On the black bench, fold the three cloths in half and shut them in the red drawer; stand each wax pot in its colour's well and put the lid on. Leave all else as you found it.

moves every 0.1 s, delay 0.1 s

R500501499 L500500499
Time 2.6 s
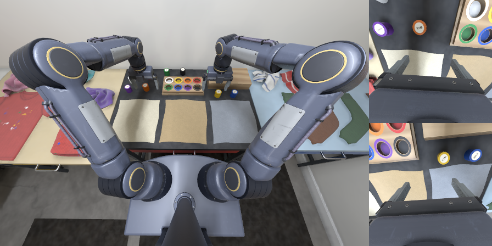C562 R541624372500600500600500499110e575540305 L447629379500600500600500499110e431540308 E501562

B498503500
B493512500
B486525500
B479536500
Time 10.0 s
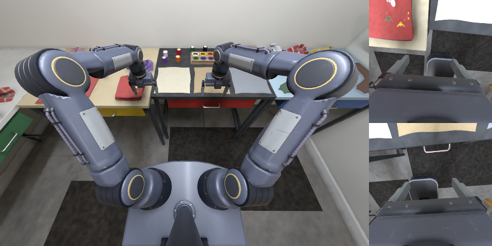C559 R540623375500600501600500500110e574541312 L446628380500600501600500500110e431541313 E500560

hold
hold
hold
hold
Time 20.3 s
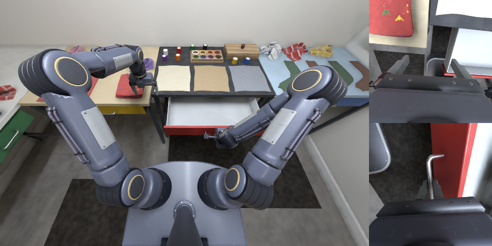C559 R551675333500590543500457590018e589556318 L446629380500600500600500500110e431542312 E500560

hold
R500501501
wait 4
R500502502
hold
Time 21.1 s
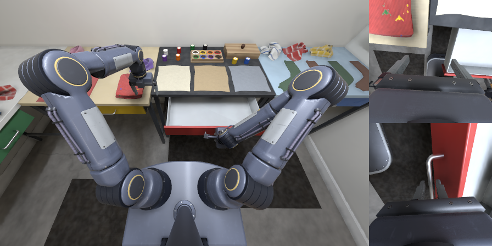C559 R551675333500591542501458591028e589556317 L446629380500600500600500500110e431542312 E500560

hold
hold
R500496498 L501502503500503500496
R500491495 L503503505500506500492
R499486494 L505503506500507500500
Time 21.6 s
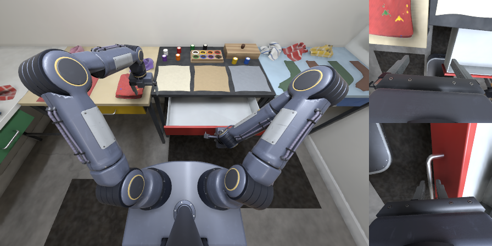C559 R551674332500591542501458591028e589553315 L446629381500600500600500497110e431542313 E500560

R499483493 L505503506500508500488
R500482493 L506503507500510500500
R500481495500500499503 L506503508500511500495
R499480500498500499500 L507504508500512500500
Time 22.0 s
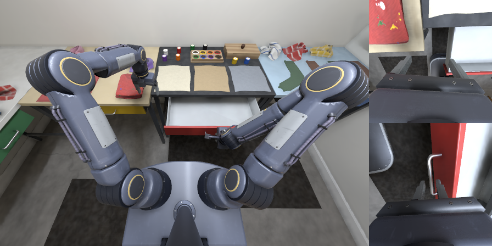C559 R551666329500591542501458591028e586543306 L449630383500600500599500483093e432544315 E500560

R498479505496500500504 L507504509500512500496
R496478509495500500500 L507504509500512500500
R495479509495500500500 L507504508500512500500
R495480510495500501500 L507504508500512500496
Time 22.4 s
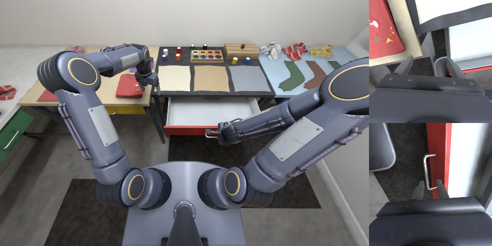C559 R550658330501592538500462592032e580534294 L452631386500600500595500468089e433546318 E500560

R495480511495500501500 L508504509500513500500
R494480513494500500504 L508504510500514500496
R493482513493500500500 L509504510500515500500
R492485515493500500500 L510505510500516500496
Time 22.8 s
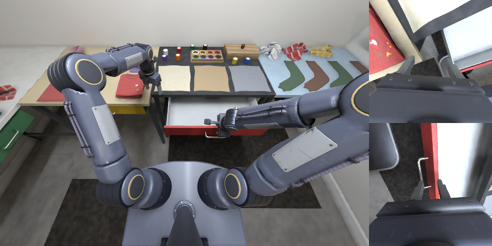C559 R547648335500595532501468595036e579530285 L455632389500600500586500450081e434549321 E500560

R490491520494499500500 L510505511500516500500
R488495527495499500500 L510505511500516500496
R487497532495500500500 L509504511500516500500
R486497535495500500503 L510504511500516500496
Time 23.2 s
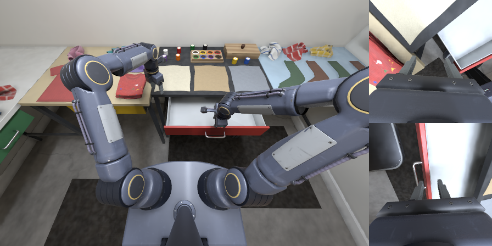C559 R543643343500597523500477597036e579532290 L459633393500600500572500430073e436553325 E500560

R485498538496500500500 L510505511500516500500
R485498541496500500504 L509505511500516500496
R484498543496500500500 L510504510500516500500
R484498543496500500500e493517528 L510504510500515500495
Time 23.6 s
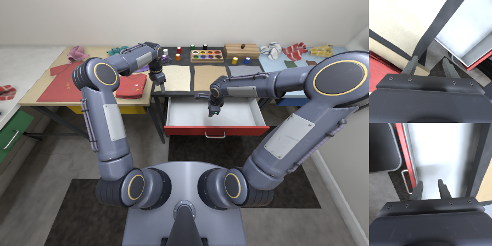C559 R537641359500599516500484599040e576538304 L464635397500600500552500415065e438557329 E500560

R484498544496500500500 L509505510500515500500
R485498543496500500500 L508504510500514500496
R484498543497500500500 L508504509500513500500
R485499541497500500503 L508504509500513500496
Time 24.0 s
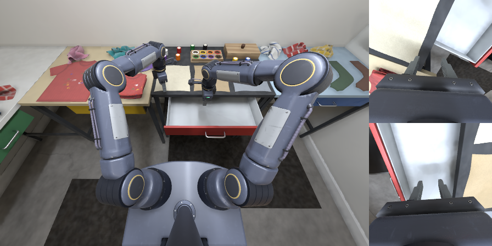C559 R529640378500600509500491600040e571548319 L468636401500600500531500405056e440561332 E500560

R486499539497500500500 L507504509500512500500
R486499538497500500500 L507504508500511500496
R488499534498500500500 L506503507500510500500
R490499530498500500500 L505503507500509500496
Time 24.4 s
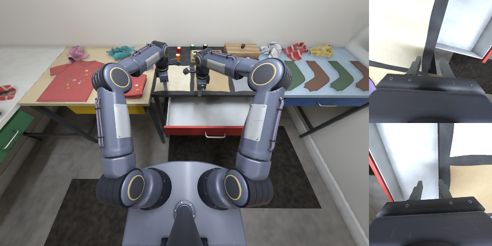C559 R523639394500600503499497600043e562559330 L471637404500600500513500401048e443565334 E500560

R491499527 L505503506500507500500
R493500521499500500500 L504502505500505500500
R497501512 L502502503500503500500
R499501505
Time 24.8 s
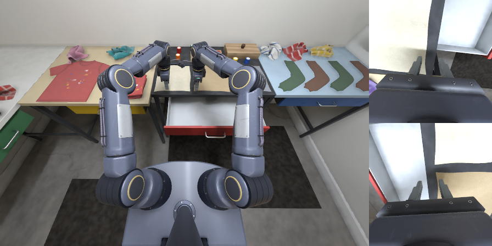C559 R519638405500600500499500600043e553569337 L473637406500600500502500400044e445567336 E500560

hold
hold
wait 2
R500502502 L500502503
L500503504
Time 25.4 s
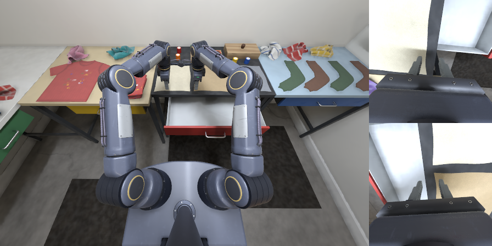C559 R519638406500600500499500600043e552570338 L473638406500600500501500400044e445568336 E500560

hold
hold
hold
B503501500
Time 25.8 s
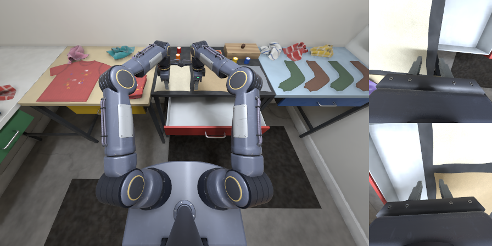C559 R519638406500600500499500600043e552570338 L473638406500600500501500400044e445568336 E500560

B511505500
B525511500
B538516500
L499504505 B547520500
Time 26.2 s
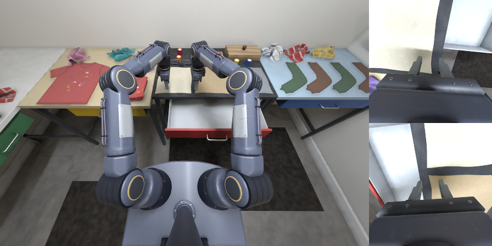C559 R519638406500600501499499600043e552571337 L473638407500600501501501400044e446568335 E500560

B551522500
B551521500
B546518500
B532513500
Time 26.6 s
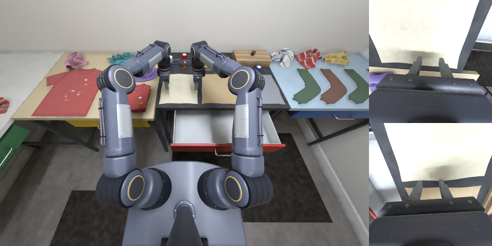C560 R519639403501600500499500600043e555569330 L473639404500600500501500400044e447567329 E500560

B518507500
R508499498
hold
hold
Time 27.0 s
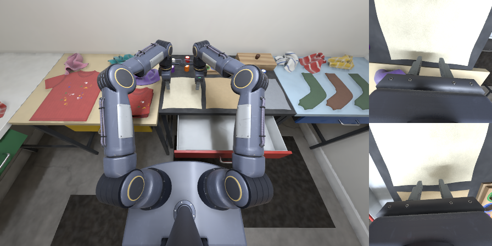C560 R522638403500600500499500600043e558567332 L476638403500600500501500400044e449566331 E500560

hold
hold
hold
hold
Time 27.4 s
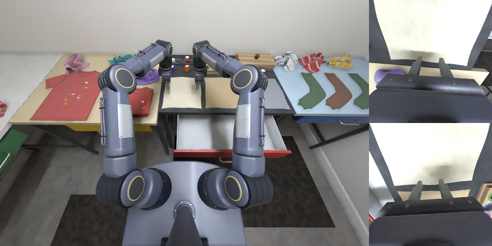C560 R522638403500600500499500600043e558568333 L476638404500600500501500400044e449566332 E500560

R501506499500500500503 L501506499
R502513500 L500512499
R502519502500501500500 L499518499500501500500
R502520502 L500520500500501500503
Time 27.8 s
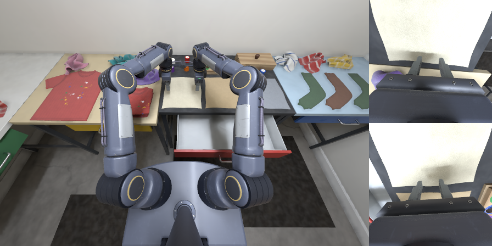C560 R522642404501600500500500600043e558569333 L476642404500600500501500400044e449567332 E500560

R501519502 L500519500
R501517501 L500516499
R501511500 L500511499
R502507499 L501506499
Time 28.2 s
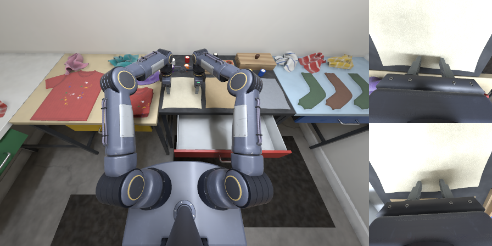C560 R522650405501600500500500600046e557574335 L476650404500600500500500400047e448570334 E500560

R502504498 L501503499
R501503498 L501503499
R501503499 L500503499
R501503499 L501502499
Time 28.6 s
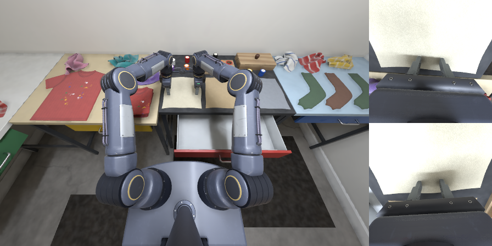C560 R522651405501600500500500600046e558574336 L476651404500600500500500400047e448571334 E500560

L501501499
L501501500500501500497
hold
hold
L501501499500500500496
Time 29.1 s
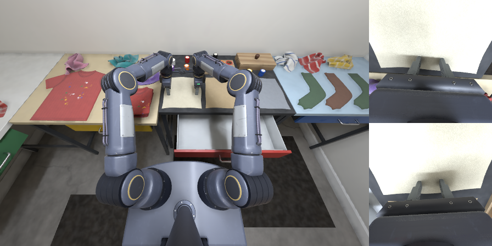C560 R522651405501600500500500600046e557574336 L476651404500600500499500400047e448571334 E500560

hold
L501501499500500500503
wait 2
R501502499500500501492 L501501499500500500496
hold
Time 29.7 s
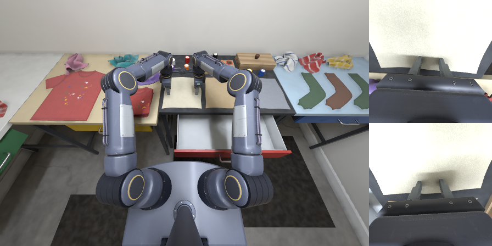C560 R522651405501600500500500600046e557574336 L476651404500600500499500400043e448571334 E500560

hold
hold
L501501500500500500493
hold
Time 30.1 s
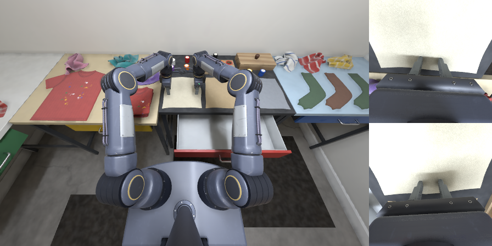C560 R522651405500600500500500600038e558574336 L476651404500600500499500400040e448571334 E500560

R501502498500500500496 L501501499500500500495
hold
hold
hold
R501502499500500500493 L501501499500500501494
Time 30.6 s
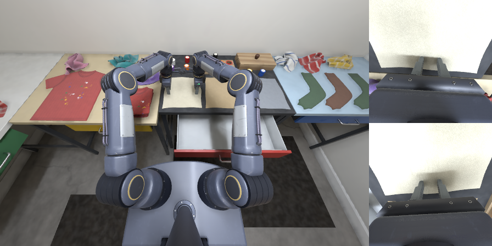C560 R522651405500600500500500600035e558574336 L476651404500600500499500400034e448571334 E500560

hold
hold
hold
R501502498500500500494 L501501499500500500494
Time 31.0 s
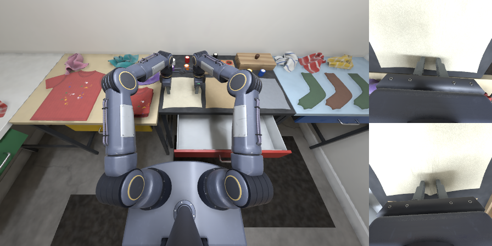C560 R522651405500600500500500600028e558574336 L476651404500600500499500400028e449571334 E500560

hold
hold
hold
R501502499500500500494 L501502499500500500495
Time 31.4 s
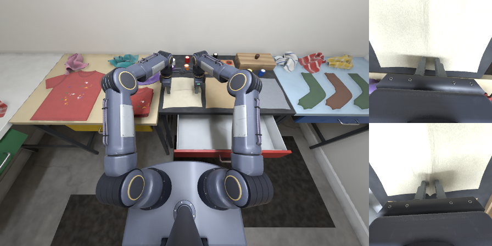C560 R522651405500600500500500600022e558574336 L476651404500600500499500400022e449571334 E500560

hold
hold
hold
R501502499500500501494 L501502499500500500493
hold
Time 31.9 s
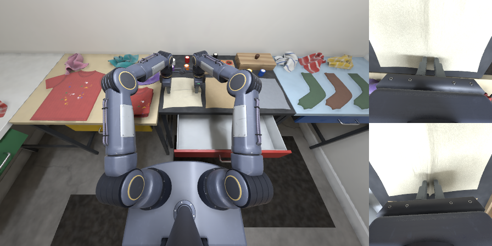C560 R522651405500600500500500600012e558574336 L476651404500600500499500400012e449571334 E500560

hold
hold
R502502498500500500494 L501502500500500500494
R502502498500500500494 L501502500500500500494
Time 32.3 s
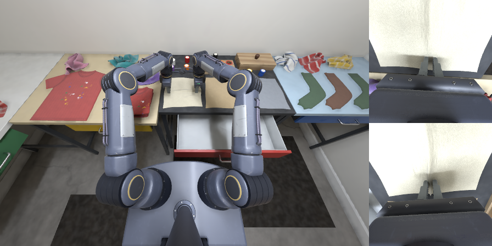C560 R522651405500600500500500600002e558574336 L476651404500600500499500400001e449571334 E500560

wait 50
L501499499
L501496499
L501493499
L501492499
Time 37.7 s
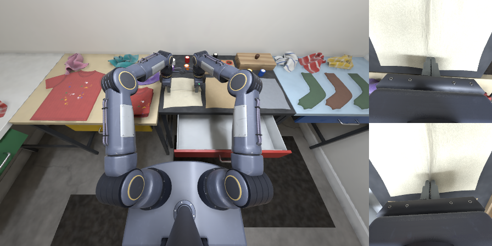C560 R522651405500600500500500600002e558574336 L476650404500600500499500400001e449570334 E500560

hold
hold
hold
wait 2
L501500498
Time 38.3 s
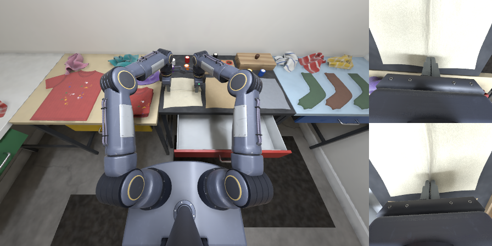C560 R522651405500600500500500600002e558574336 L476648404500600500499500400001e449570333 E500560

L502499497
hold
hold
L501501499
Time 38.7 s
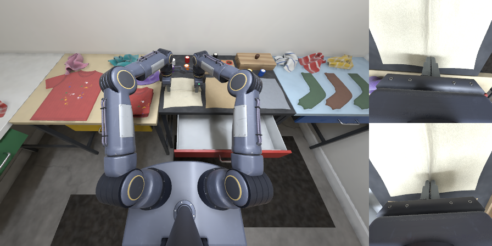C560 R522651405500600500500500600002e558574336 L476648403500600500499500400001e449569333 E500560

hold
L501501499500500500517
L501501498
hold
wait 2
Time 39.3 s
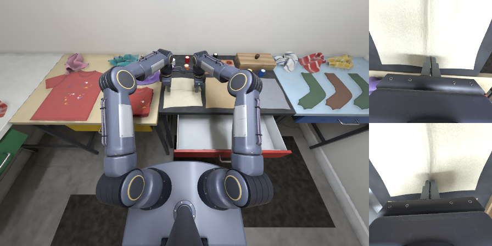C560 R522651405500600500500500600002e558574336 L476648403500600500499500400017e448569333 E500560

hold
L501500499500500500518
hold
hold
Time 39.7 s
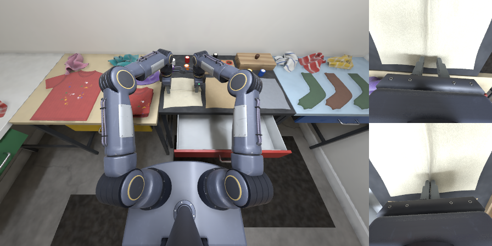C560 R522651405500600500500500600002e558574336 L476648403500600500499500400036e448569333 E500560

hold
L501501499501500500517
hold
L500500499
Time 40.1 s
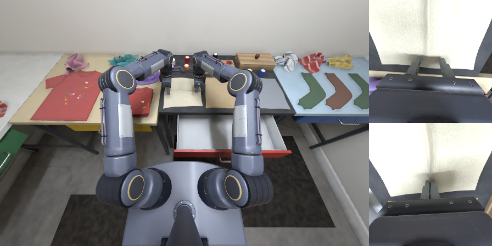C560 R522651405500600500500500600002e558574336 L476648402500600500499500400053e448568333 E500560

hold
L501501499
L502503499
L501505499
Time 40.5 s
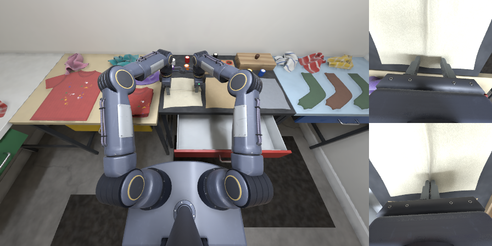C560 R522651405500600500500500600002e558574336 L476648402500600501499501400053e448568333 E500560

L501506499
L501507499
L501506499
L501505499
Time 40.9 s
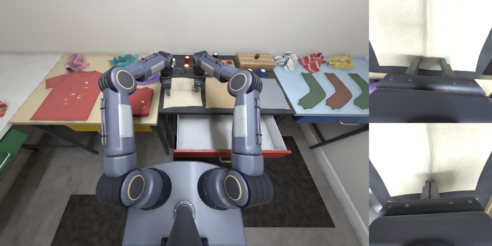C560 R522651405500600500500500600002e558574336 L476651402500600500499500400053e448569333 E500560

hold
hold
L501503500500500500492
hold
hold
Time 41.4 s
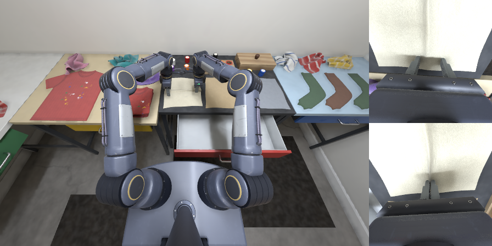C560 R522651405500600500500500600002e558574336 L476651403500600500499500400053e448570334 E500560

hold
hold
hold
L501503499500500500494
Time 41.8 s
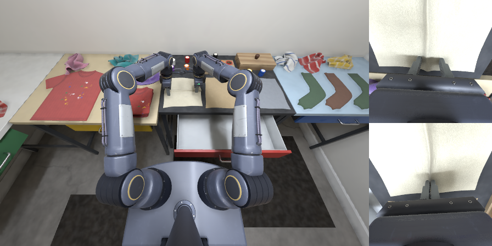C560 R522651405500600500500500600002e558574336 L476651403500600500499500400045e448570334 E500560

hold
hold
hold
L501503499500500500494
hold
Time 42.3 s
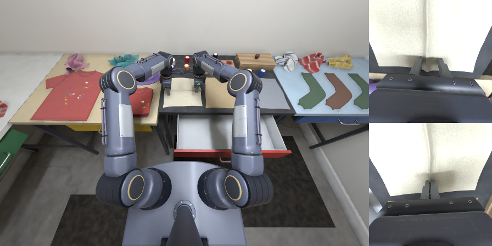C560 R522651405500600500500500600002e558574336 L476651402500600500499500400035e448570334 E500560

hold
hold
L501503500500500500493
hold
L501503499
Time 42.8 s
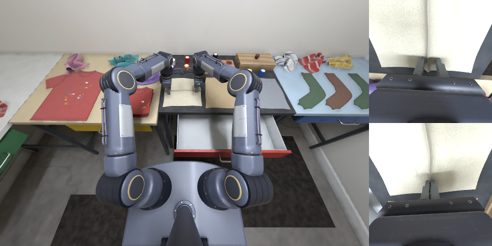C560 R522651405500600500500500600002e558574336 L476651403500600500499500400028e448570334 E500560

hold
L501503499500500500494
hold
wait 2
L501503499500500500494
